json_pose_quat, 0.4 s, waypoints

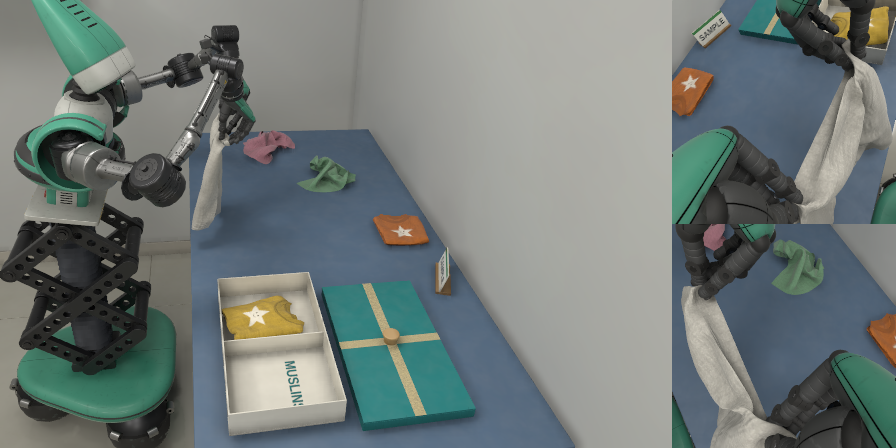R 430 -142 337, -40 1 -92, 77 55 -33, 0, tips 15 36 124, 22 50 126, 4 50 127, -12 47 122, -28 49 110. L 430 26 336, -41 0 -91, -70 64 31, 0, tips 14 -44 123, 22 -54 127, 4 -43 123, -13 -47 122, -28 -49 110. Base. Camera 384 -1653 990, 20 83 -52, 98 -20 7
{"right": {"position": [0.430, -0.142, 0.337], "rotation": [0.182, -0.466, -0.861, 0.094], "gripper": 0.000, "thumb": [0.015, 0.036, 0.124], "index": [0.022, 0.050, 0.126], "middle": [0.004, 0.050, 0.127], "ring": [-0.012, 0.047, 0.122], "little": [-0.028, 0.049, 0.110]}, "left": {"position": [0.430, 0.026, 0.336], "rotation": [0.189, 0.413, -0.886, -0.089], "gripper": 0.000, "thumb": [0.014, -0.044, 0.123], "index": [0.022, -0.054, 0.127], "middle": [0.004, -0.043, 0.123], "ring": [-0.013, -0.047, 0.122], "little": [-0.028, -0.049, 0.110]}, "base": [0.000, 0.000, 0.000]}

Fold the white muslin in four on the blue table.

{"right": {"position": [0.453, -0.143, 0.315], "rotation": [0.168, -0.468, -0.863, 0.090], "thumb": [0.021, 0.078, 0.101], "index": [0.017, 0.025, 0.112], "middle": [0.005, 0.035, 0.118], "little": [-0.027, 0.048, 0.110]}, "left": {"position": [0.452, 0.026, 0.314], "rotation": [0.176, 0.414, -0.889, -0.081], "thumb": [0.021, -0.081, 0.101], "index": [0.018, -0.027, 0.113], "middle": [0.006, -0.036, 0.119], "little": [-0.028, -0.050, 0.110]}}
